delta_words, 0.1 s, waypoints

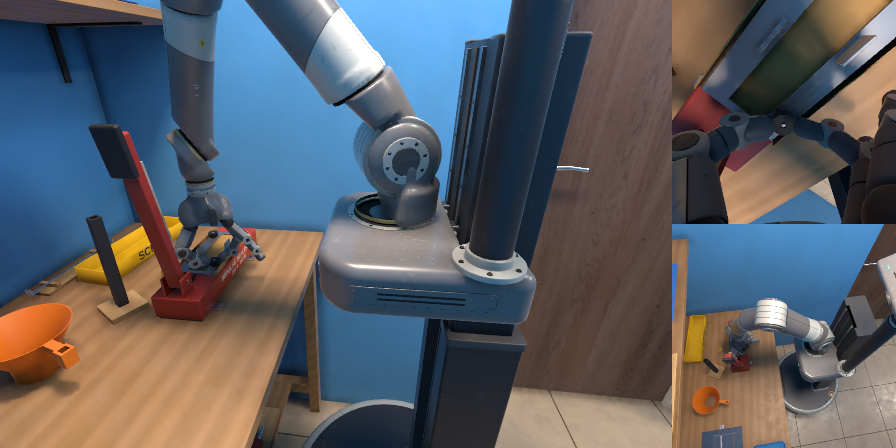R -292 432 712, 0 100 1, 83 0 56, 18, tips 0 -22 157, 30 108 170, 0 20 160, -30 101 174. Base. Camera 511, 0 43 90, 100 1 0

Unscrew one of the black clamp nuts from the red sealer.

R down 1 away 1 ccw 6 open 4t500497500i500499500m500502500r500502499 B501500500
